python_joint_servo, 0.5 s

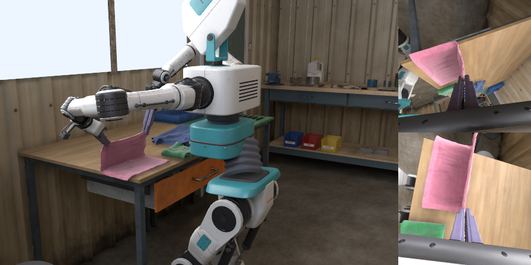R joints 129 14 -127 110 -67 41 -12, 429 8 924, 18 26 -95, 98 0 19, 3. L joints 98 83 -107 107 -45 57 -92, 430 256 929, 18 -74 -65, 97 0 26, 3. Torso joints 316. Base. Camera -670 1351 1303, 51 -83 -22, -85 -52 0
right.servo_j([2.248, 0.249, -2.216, 1.926, -1.166, 0.711, -0.205])
right.gripper.move(0.003)
left.servo_j([1.710, 1.456, -1.863, 1.862, -0.777, 0.993, -1.598])
left.gripper.move(0.003)
torso.move(0.316)
base.move(0.000, 0.000, 0.000)

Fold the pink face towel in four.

right.servo_j([2.357, 0.151, -2.307, 2.150, -1.464, 0.525, 0.200])
right.gripper.move(0.005)
left.servo_j([1.646, 1.670, -1.911, 2.081, -0.834, 0.823, -1.774])
left.gripper.move(0.005)
torso.move(0.315)
